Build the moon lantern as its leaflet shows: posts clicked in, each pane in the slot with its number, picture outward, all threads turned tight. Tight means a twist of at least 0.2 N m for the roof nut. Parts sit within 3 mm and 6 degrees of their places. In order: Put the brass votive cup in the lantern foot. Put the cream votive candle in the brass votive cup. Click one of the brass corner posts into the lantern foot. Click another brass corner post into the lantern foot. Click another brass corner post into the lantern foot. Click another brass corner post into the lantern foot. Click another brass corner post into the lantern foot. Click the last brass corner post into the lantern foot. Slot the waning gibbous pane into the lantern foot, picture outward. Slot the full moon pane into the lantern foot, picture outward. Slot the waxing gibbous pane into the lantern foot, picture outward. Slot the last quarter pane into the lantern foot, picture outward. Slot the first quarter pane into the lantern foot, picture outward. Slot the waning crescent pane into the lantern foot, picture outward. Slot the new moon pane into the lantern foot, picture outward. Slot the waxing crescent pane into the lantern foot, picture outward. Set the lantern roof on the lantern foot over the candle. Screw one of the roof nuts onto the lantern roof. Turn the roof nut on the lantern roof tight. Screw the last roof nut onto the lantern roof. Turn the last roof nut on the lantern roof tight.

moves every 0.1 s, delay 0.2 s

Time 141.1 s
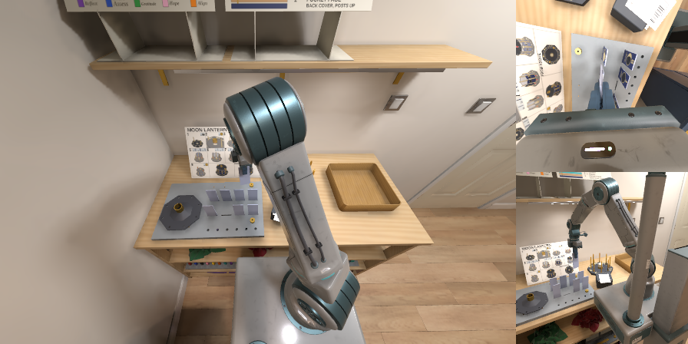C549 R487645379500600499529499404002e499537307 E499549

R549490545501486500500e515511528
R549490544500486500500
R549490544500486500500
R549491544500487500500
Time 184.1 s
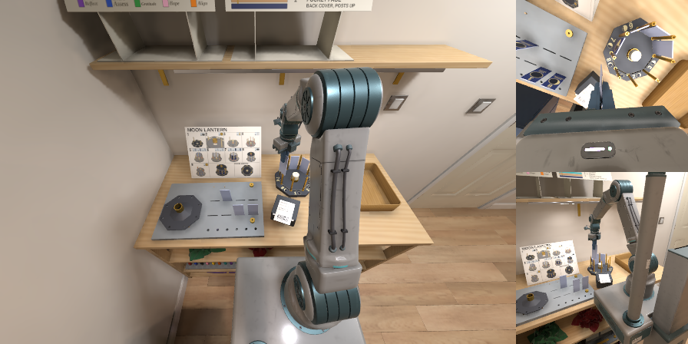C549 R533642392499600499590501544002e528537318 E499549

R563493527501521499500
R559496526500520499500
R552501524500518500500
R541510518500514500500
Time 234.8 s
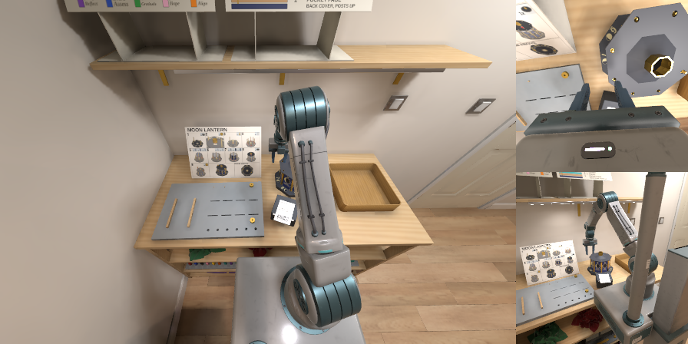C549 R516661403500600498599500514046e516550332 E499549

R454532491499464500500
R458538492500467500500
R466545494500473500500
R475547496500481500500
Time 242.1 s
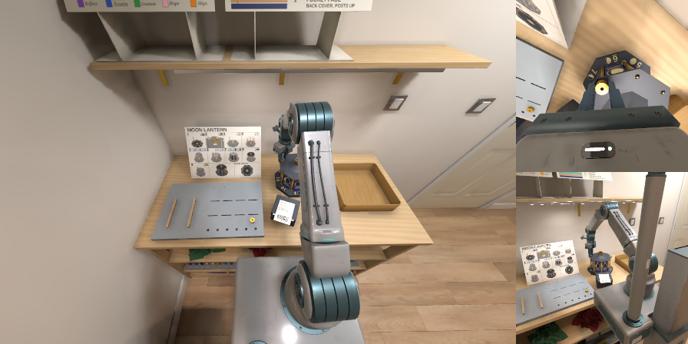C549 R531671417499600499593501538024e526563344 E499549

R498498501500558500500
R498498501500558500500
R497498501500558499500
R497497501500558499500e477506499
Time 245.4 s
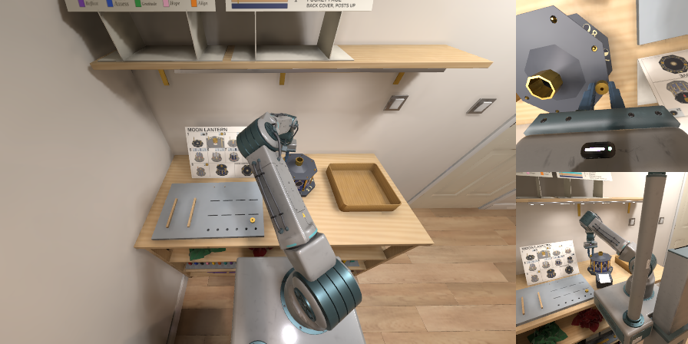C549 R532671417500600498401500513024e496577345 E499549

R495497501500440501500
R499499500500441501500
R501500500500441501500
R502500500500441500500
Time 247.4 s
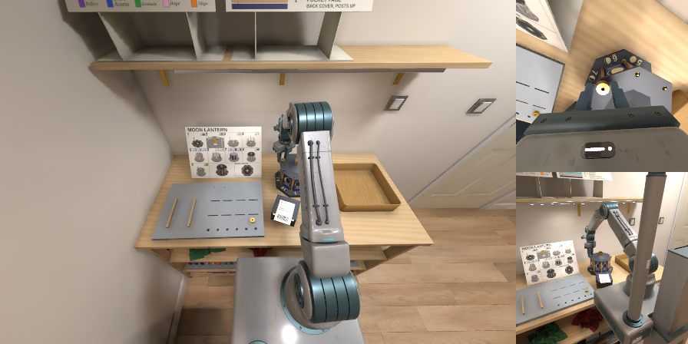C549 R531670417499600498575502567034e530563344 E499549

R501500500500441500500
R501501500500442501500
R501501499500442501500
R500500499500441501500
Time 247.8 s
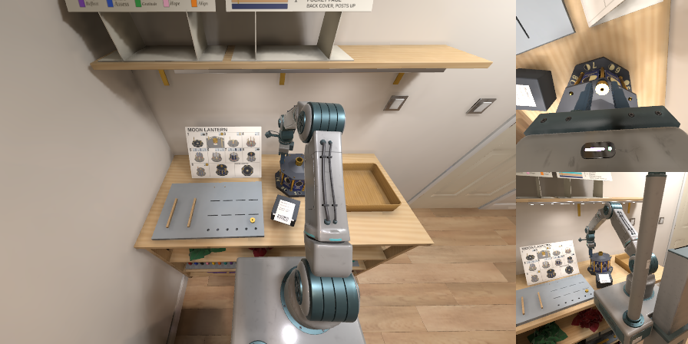C549 R531670417499600499500501600034e538564344 E499549

R500500500500441500500
R500501500500442500500
R501501499499442501500
R501501499499445501500
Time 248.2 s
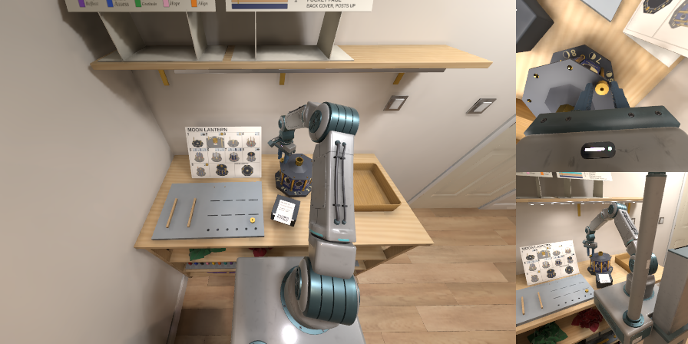C549 R531670417499600499426500567034e545565345 E499549

R501500500500464501500
R499501500500489500484
R499500500500521500500
R500500500500545500500
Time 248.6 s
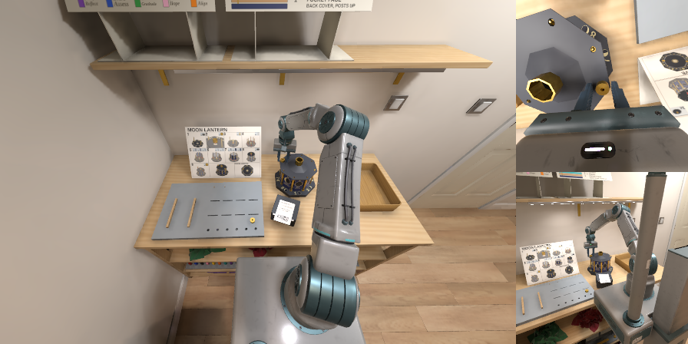C549 R531670417499600498401499512025e550567345 E499549

R500499500500557499500
R500499500500559499500
R500499500501559499500
R500499500501559499490
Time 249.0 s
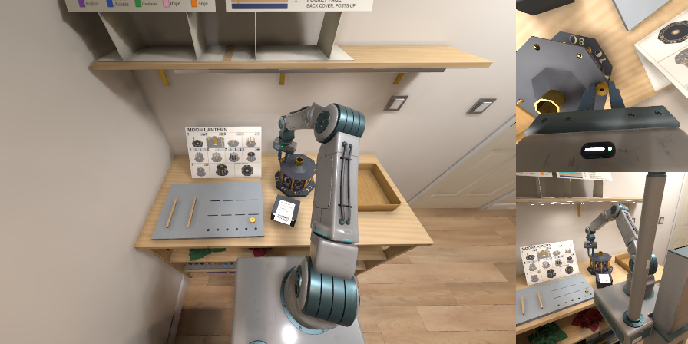C549 R531670417499600498425500567024e544565345 E499549

R500498500500559499500e477496499
R500498500499559499500
R500498500500559499500
R499498500500558499500
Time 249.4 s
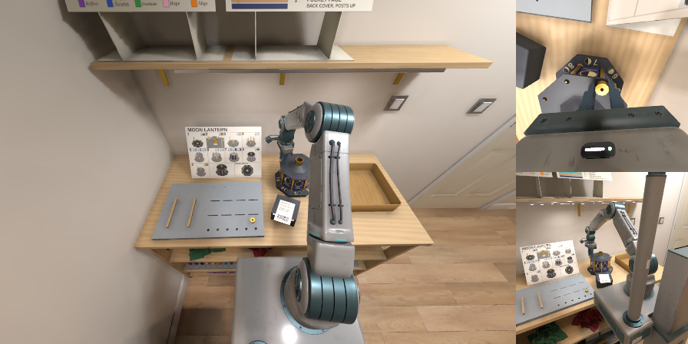C549 R531671417499600499500501600023e536563344 E499549

R499497500500558499504
R499497500500559499500
R499497500500559500500
R499497500500558500500
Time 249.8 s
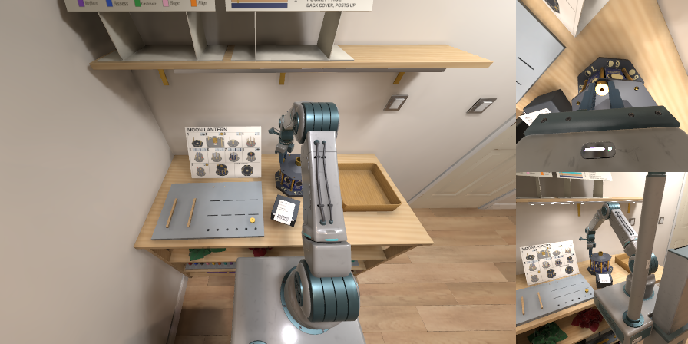C549 R531671417499600499574502567022e528563344 E499549

R498497500500558500500
R498496500500559500500
R498496500500559500500
R497496500500558499500e477504499
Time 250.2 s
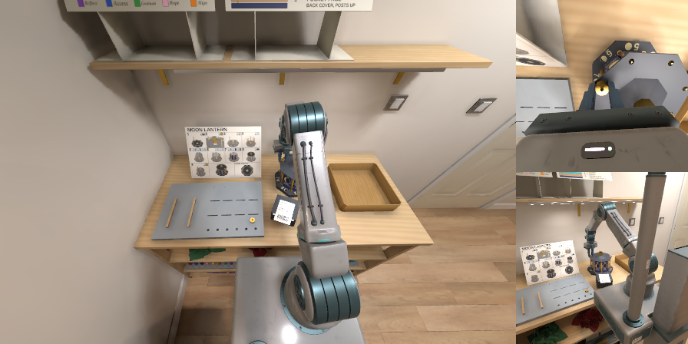C549 R531671417499600498599501490022e521564344 E499549

R497496500500558499500e477505499
R497496501500559500500e479506499
R496495501500559500500
R495495501500558500500
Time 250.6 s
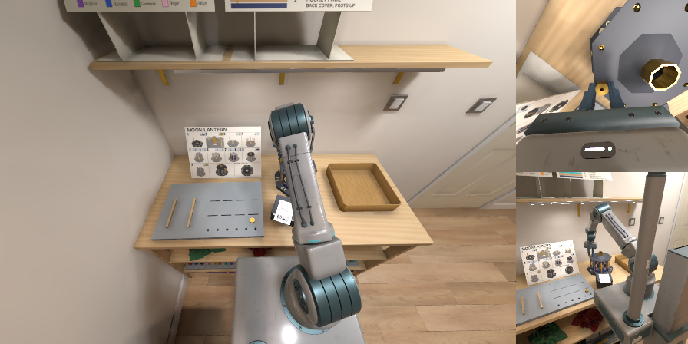C549 R531671417499600498559499419022e513566344 E499549

R495495501501558500500
R495495501501558500500
R495495501501559500500
R494495501501559501500
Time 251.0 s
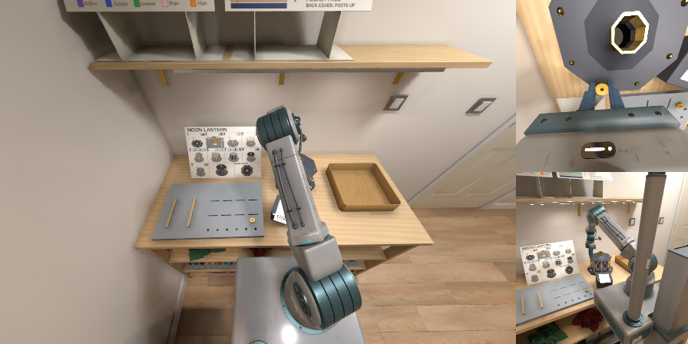C549 R532671417500600498479498402022e506570344 E499549

R494495502501558501500
R494495502501558501500
R494494502501558500500e483511499
R494494502501555500500e484511499
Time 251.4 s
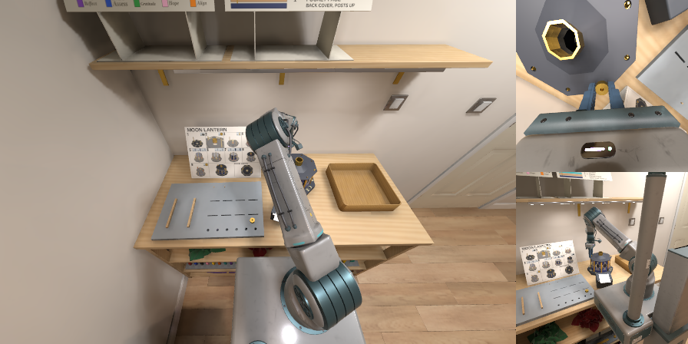C549 R532672416500600498414499450022e500573344 E499549

R494494502501535500500
R494494502501514501500
hold
hold
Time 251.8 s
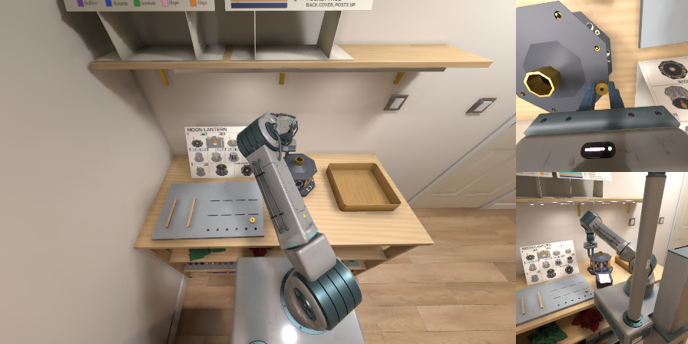C549 R532671416500600498401500511022e495577344 E499549

R499499499500500500500
hold
hold
hold
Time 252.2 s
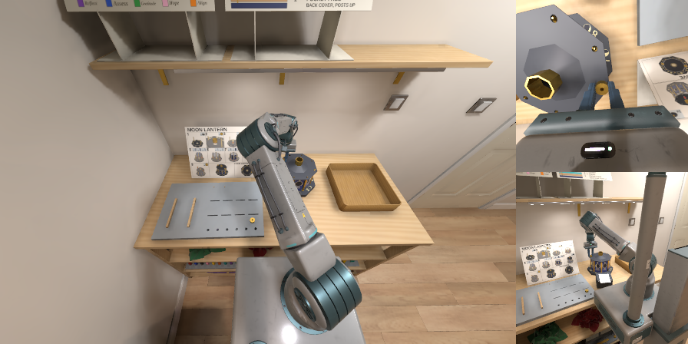C549 R532671416500600498401500512022e496577345 E499549

R500500500500500500500
hold
hold
hold
R500500500500500500500 B500500500
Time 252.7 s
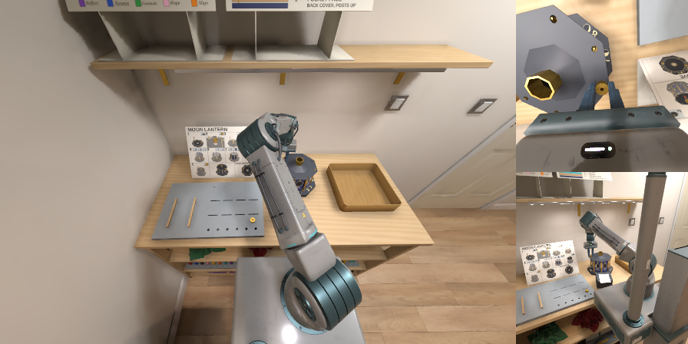C549 R533671417500600498401500513022e496577345 E499549

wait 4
R497497501501475501512
R495495501501453501500
R497496501500442501500
R500500500500442500500
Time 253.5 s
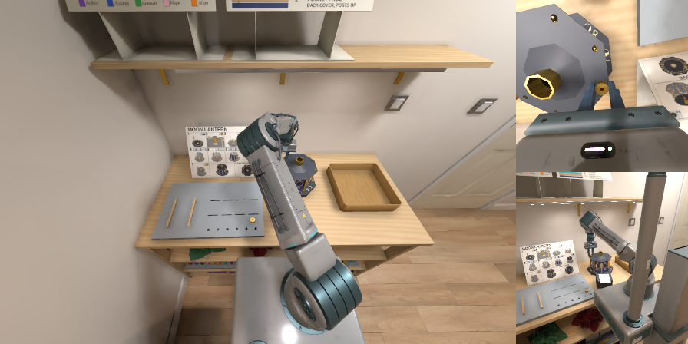C549 R532670417499600499402499482034e498574344 E499549

R500500500500441500500
R501500499500441500500
R501500499500441500500
R502501500500441501500e515493501
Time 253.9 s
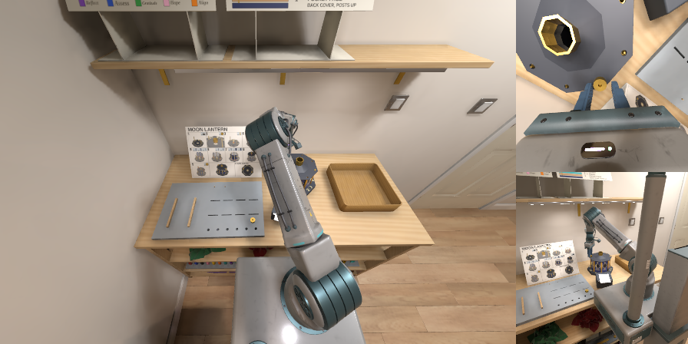C549 R531670417500600499439499421034e505570344 E499549

R501500500500442500500
R501500500500442500500
R501500500500441500500
R501500499499441500500
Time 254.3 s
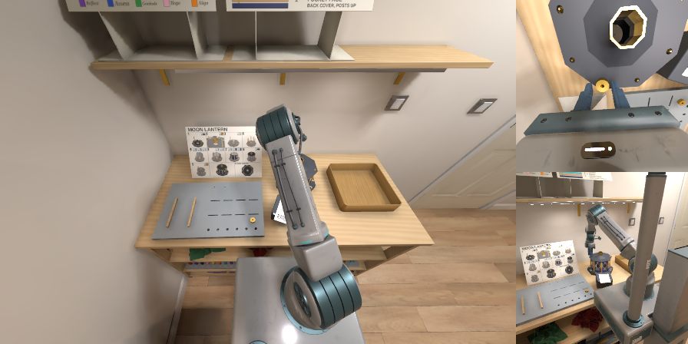C549 R531670417499600499528499404034e511567344 E499549

R501500500500441500500
R500500500500442501500
R501500499500442501500
R501501499500442500500
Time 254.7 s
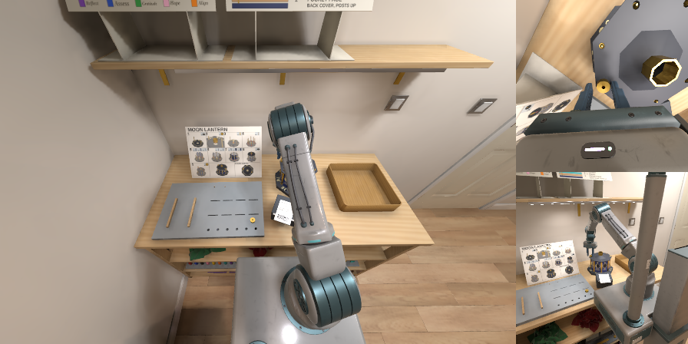C549 R531670417499600499585500448034e519564344 E499549

R500500500500441500500
R500500500500441500500
R501500500500441500500
R501501499500442500500
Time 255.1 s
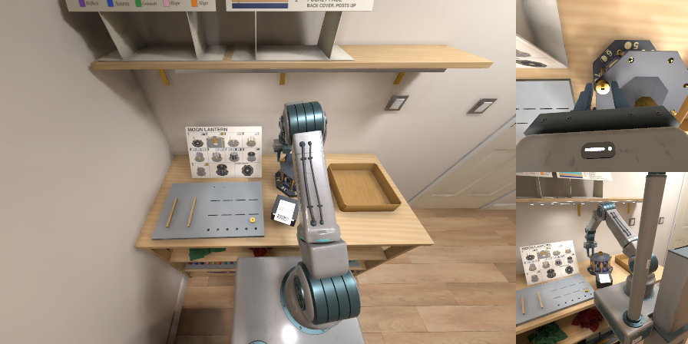C549 R531670417499600499596501528034e527563344 E499549

R500500499500442500500
R501500500499441501500
R501500500499441501500
R501501500500442500500
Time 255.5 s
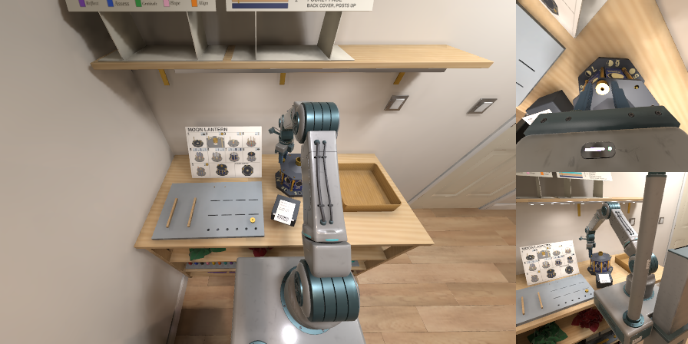C549 R531670417499600499543501590034e534563344 E499549

R500501499500442500500
R500501499500441501500
R501501500500441501500e516504501
R501501500500442501500
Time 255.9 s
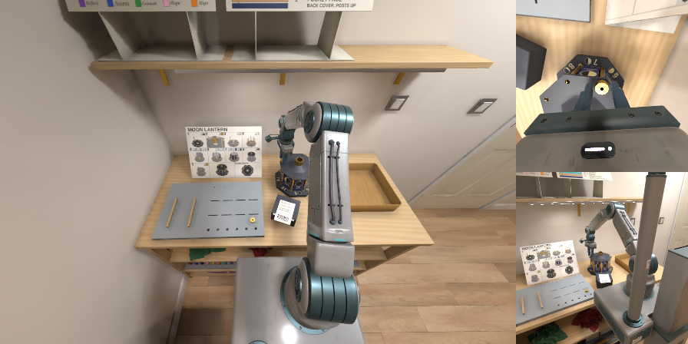C549 R531670417500600498462501592034e542564345 E499549

R500500499500442501500
R500500500500444501500
R501501500500462500500
R500502500500486500483
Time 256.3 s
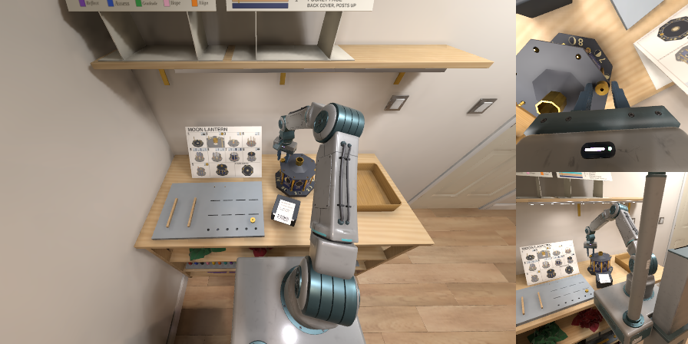C549 R531670417499600499406499534034e549566344 E499549

R499501500500518500500
R499500500500543500500
R500499500500556499500
R500499500500559499500
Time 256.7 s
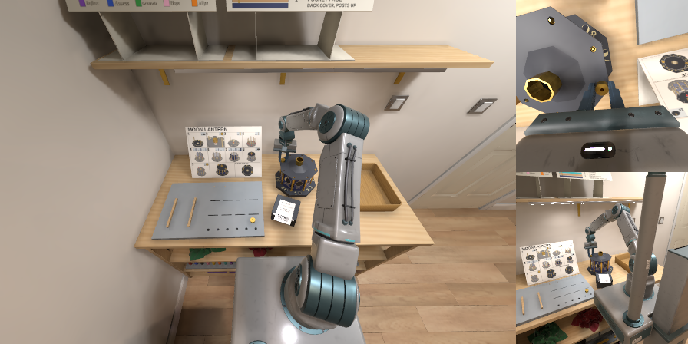C549 R531671417499600499404499529023e548566345 E499549

R500499500500559499492
R500499500500559499500
R500498500500559499500
R500498500500559499500
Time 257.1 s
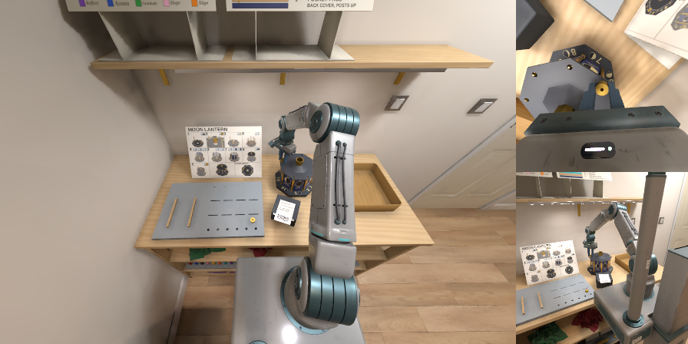C549 R531671417499600498467501594022e541564345 E499549

R500498500500559499500
R499498500500559499500e477498499
R499497500500558499500
R499497500500558499500
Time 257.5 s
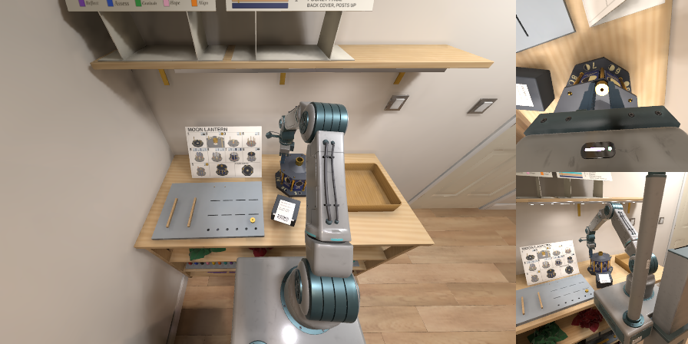C549 R531671417498600499539502592022e533563344 E499549

R499497500500559499500
R499497500500559499500
R498496500500558499500
R498496500500558500500
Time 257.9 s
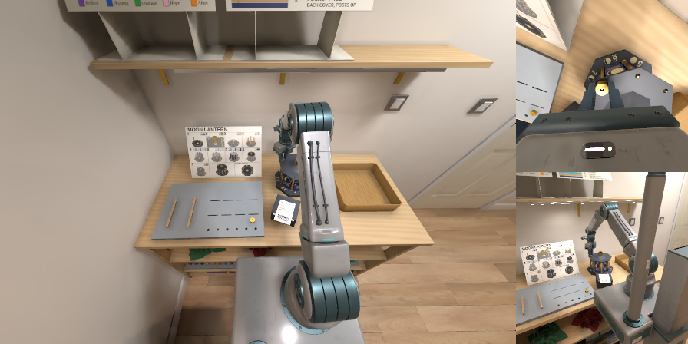C549 R531671417499600499597501522022e525564344 E499549

R498496500500559500500
R498496500500559500500
R497496500500558500504e478505499
R497495501500558500500
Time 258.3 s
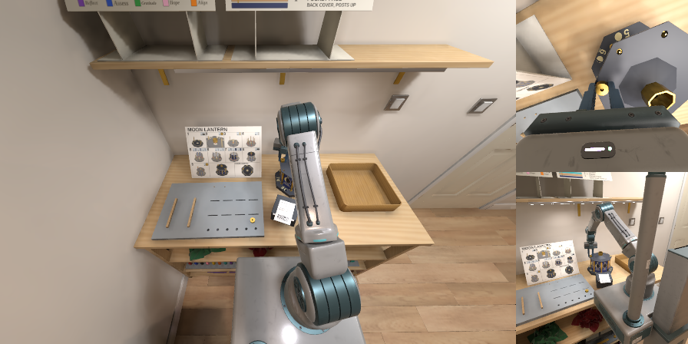C549 R532671417499600499587500452022e518565344 E499549

R497495501500559500500
R496495501500559500500
R496495501500558500500
R496495501500558500500
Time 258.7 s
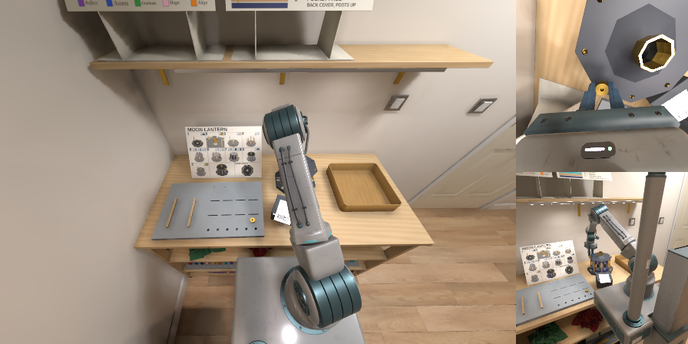C549 R532672417499600498522499403022e510568344 E499549

R495495501500558500500
R495495501500558500500
R495494501501559500500
R495494502501559500500e482510498
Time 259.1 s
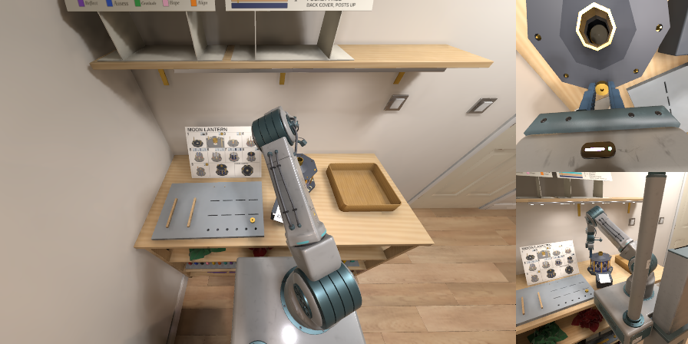C549 R532672416499600498443498418022e503571344 E499549

R495494502501558500500e482511499
R494494502501555500500
R494494502501537500500
R494494502501516501500
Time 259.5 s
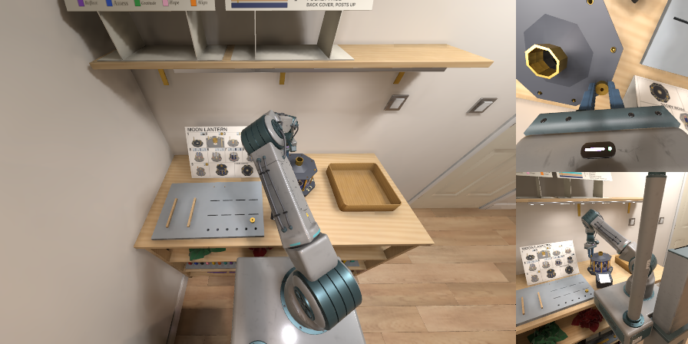C549 R532672416500600498401499487022e497576344 E499549

hold
hold
R499499499500500500500
hold
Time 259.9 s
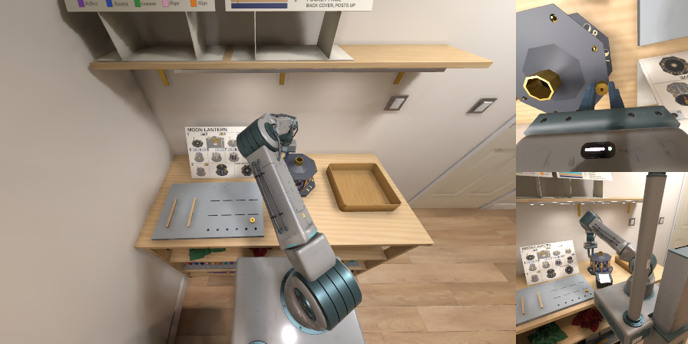C549 R532672416500600498401500512022e496577345 E499549

hold
hold
R500500500500500500500
hold
